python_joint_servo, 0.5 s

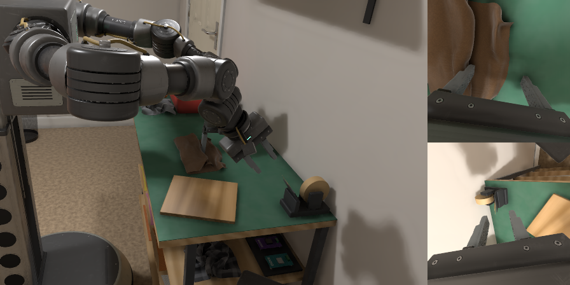R joints 113 72 -118 115 -47 -18 29, 571 -435 189, 64 10 -76, -76 -11 -65, 40. L joints 87 -20 -123 38 -69 25 61, 583 -39 15, -5 0 -100, 100 -3 -5, 91. Torso joints 674. Base. Camera 212 -1134 608, 28 85 -44, 96 -27 8
right.servo_j([1.973, 1.248, -2.057, 2.008, -0.823, -0.306, 0.512])
right.gripper.move(0.040)
left.servo_j([1.523, -0.345, -2.142, 0.668, -1.198, 0.442, 1.068])
left.gripper.move(0.091)
torso.move(0.674)
base.move(0.000, 0.000, 0.000)

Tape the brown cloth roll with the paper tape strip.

right.servo_j([1.970, 1.249, -2.059, 2.006, -0.819, -0.307, 0.509])
left.servo_j([1.564, -0.264, -2.073, 0.894, -1.167, 0.316, 1.194])
left.gripper.move(0.042)
torso.move(0.675)
